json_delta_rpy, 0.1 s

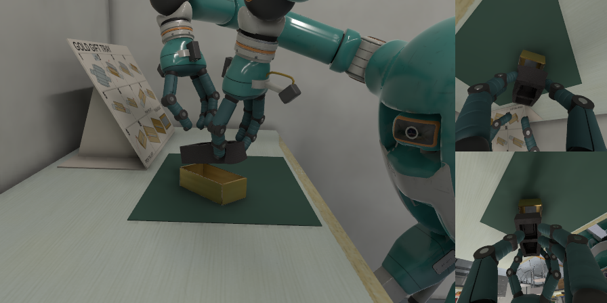R 563 -47 124, -18 29 -94, -85 -52 0, 21, tips 0 -19 145, 12 19 147, -12 18 147. L 516 41 100, 14 -27 -95, 72 69 -9, 49, tips 0 28 146, 12 -28 147, -12 -49 146. Base. Camera 640 589 234, -21 -94 -25, -98 21 3

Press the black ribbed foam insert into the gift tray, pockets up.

{"right": {"grip": 0.16}, "left": {"position": {"x": -0.4, "y": -0.4, "z": 0.3}, "grip": 0.36}}
